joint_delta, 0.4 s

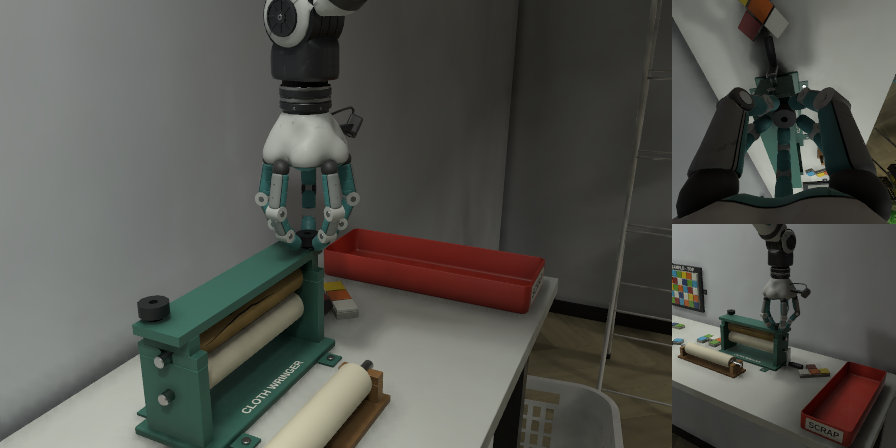R joints 11 50 81 0 49 -126, 679 -115 153, 1 0 -100, -44 90 -1, 32, tips 0 -23 146, 22 -8 145, 14 20 146, -15 20 146, -23 -7 145. Torso joints 793. Camera 327 531 409, 41 -85 -32, -90 -44 0

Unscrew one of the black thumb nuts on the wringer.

R500501498502503972502t500498500i502500501m501501500r499501500l499500500
